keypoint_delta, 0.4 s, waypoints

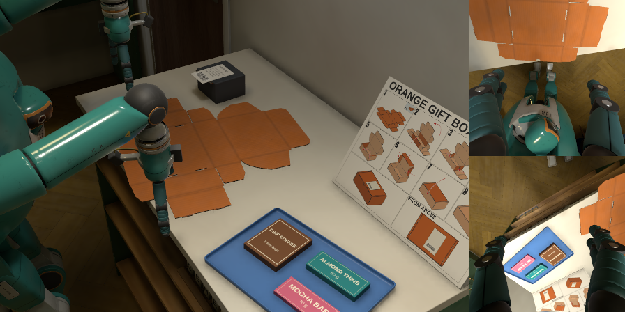R -145 722 843, 3 98 17, -9 -17 98, 126, tips 0 -75 146, 12 74 147, -12 74 147. L -273 657 1230, 0 100 0, 32 0 -95, 126, tips 0 75 145, 12 -74 147, -12 -74 147. Base. Camera 947, -1 60 80, 100 1 0

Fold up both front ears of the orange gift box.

R492562637491510527469481518 L500500500 B500500500
